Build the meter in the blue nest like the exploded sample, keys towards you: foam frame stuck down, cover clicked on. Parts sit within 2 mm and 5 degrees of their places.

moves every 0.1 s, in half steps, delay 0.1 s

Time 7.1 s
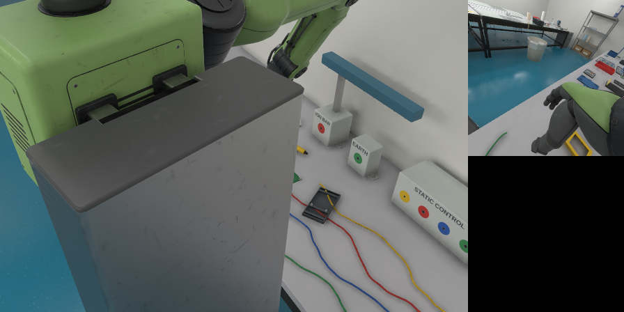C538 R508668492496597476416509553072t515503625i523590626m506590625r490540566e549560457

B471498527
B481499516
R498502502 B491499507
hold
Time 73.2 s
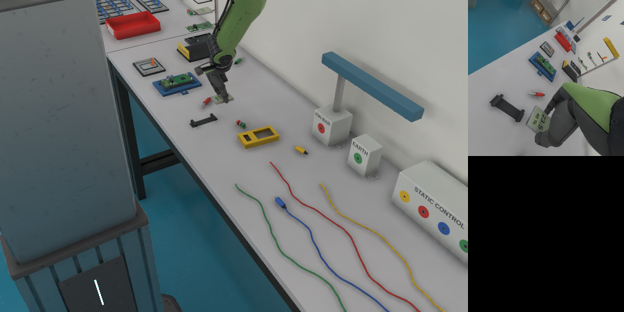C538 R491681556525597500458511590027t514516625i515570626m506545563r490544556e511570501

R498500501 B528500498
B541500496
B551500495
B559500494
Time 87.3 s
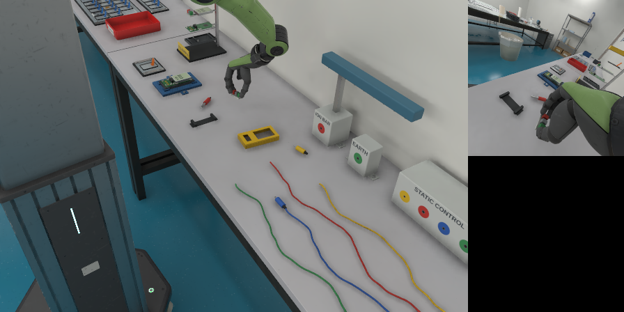C538 R500680566488598487426500567025t515525624i523565625m506566625r489543556e483583532

R439500590495504498500
R431506587496504495500
R425506583495506493500
R419506579497506493500t500511498i499495499m500494498
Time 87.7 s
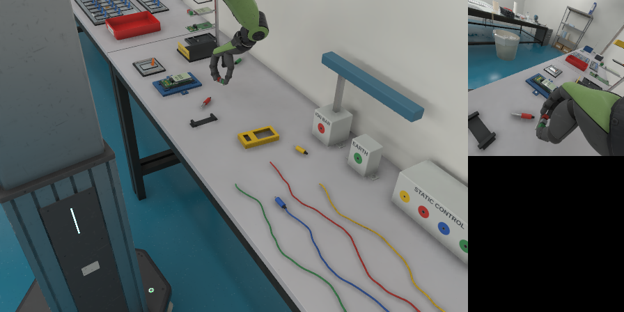C538 R486681585490598483428505569025t515525624i523565625m506566625r489543556e482578543

R417506575499506492500t500513497i499494498m500493497
R413504571500508489500t500514497i499493498
R408500564500508489500
R404500555501510487500
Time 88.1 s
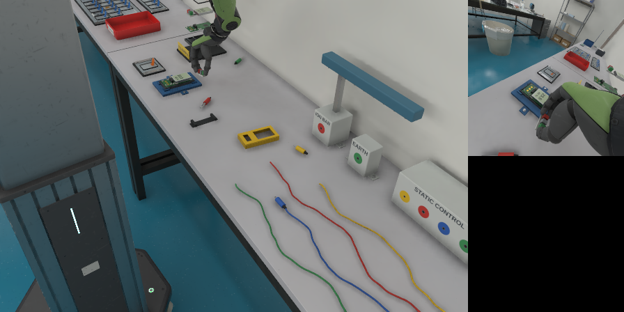C538 R468681600496598481432511573025t515525624i523564625m506565625r489543556e478572554

R402500545504512485500
R405502528507512486500
R414502509509512485500
R430506485509514485500t500511497i500495499
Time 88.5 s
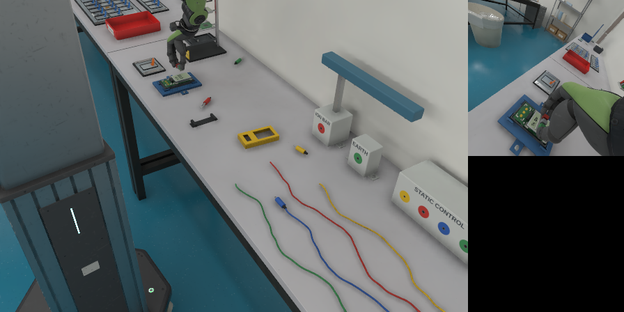C538 R448682606505599485440515579024t515525624i523564625m506565625r489543556e474567562

R447506469509514485500t500513497
R472504475507510491500
R489500490
R500500500t500511498i499497499
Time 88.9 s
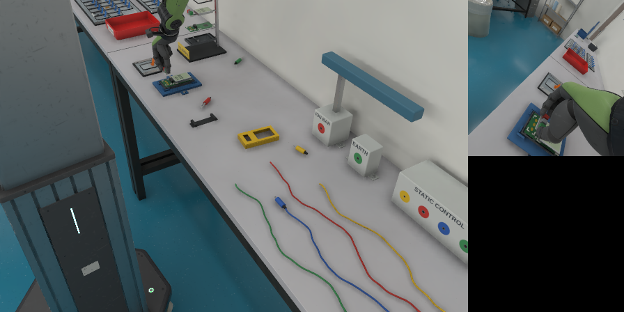C538 R441683602512599489447516584023t515526624i524562625m507566625r489543556e474568562

R501500502t500508498i499499499m499493498
hold
hold
R502508499508498508500t499508498
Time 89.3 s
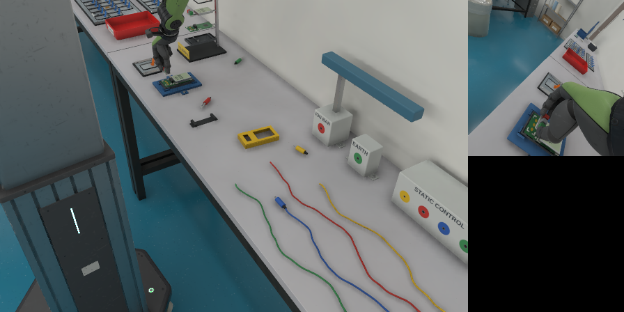C538 R441683602511599489447516584023t516526624i524563624m505566625r489543556e474568562

R504518498513496516500
R504526494516496517500
R502524495513496516500
R498516496508498509500
